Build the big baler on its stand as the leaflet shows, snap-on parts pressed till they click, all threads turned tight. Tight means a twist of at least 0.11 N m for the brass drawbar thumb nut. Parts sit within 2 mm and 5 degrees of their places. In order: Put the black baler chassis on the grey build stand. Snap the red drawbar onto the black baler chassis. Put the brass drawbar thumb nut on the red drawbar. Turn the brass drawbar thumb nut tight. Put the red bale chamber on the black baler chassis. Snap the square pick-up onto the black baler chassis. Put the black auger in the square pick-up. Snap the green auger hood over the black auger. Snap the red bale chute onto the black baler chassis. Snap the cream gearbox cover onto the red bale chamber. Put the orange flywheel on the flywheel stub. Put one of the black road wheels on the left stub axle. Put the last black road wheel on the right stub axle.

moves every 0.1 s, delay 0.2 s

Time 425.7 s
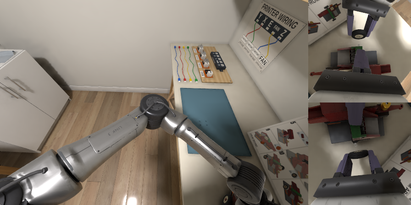C554 R598634215471585544563482575045e605578115 L583627227547569445423501436000e498590304 E534554

hold
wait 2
R497501499
R495501499
hold
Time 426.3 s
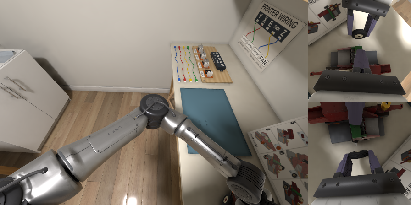C554 R597633215471585544564483575045e605578115 L583627227547569445423501436000e498590304 E534554

hold
hold
R498507500
R498515500
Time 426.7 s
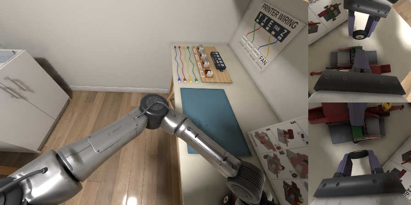C554 R597634215471585544564483575045e605578115 L583627227547569445423501436000e498590304 E534554

R497519501
R497519500
R497514501e506495506
R497508501e505494505
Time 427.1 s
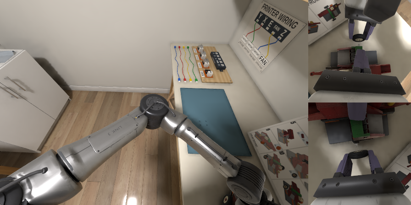C554 R597640215471585544564483575045e607577117 L583627227547569445423501436000e498590304 E534554

R496503501500499500500
R495501502
R493501504
R492501505
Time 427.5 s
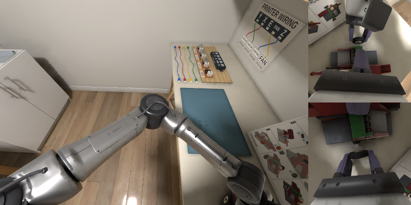C554 R596642216470585544563483576045e609575119 L583627227547569445423501436000e498590304 E534554

R491500505 L498515499
R490500505
R490501507 L497515499
R490501507 L498515499
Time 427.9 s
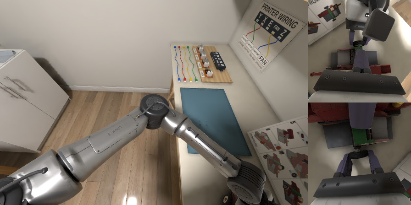C554 R593642218471585544563483576045e610575122 L584627227546569445423501436000e498590304 E534554

R489501506
R490501506501500501500 L495515501
hold
hold
